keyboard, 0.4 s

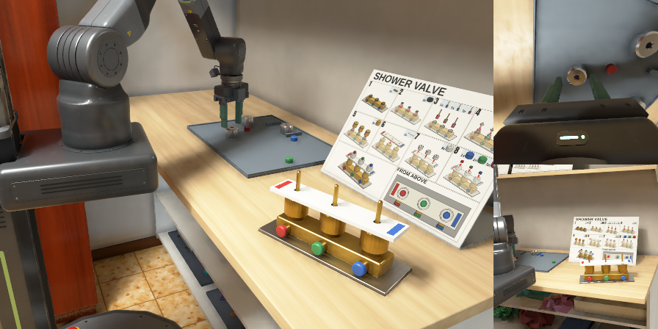R -41 401 1322, 0 100 0, 68 0 73, 54. Base. Camera 1258, 1 38 92, 100 -2 0

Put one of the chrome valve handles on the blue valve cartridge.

> d1 f24
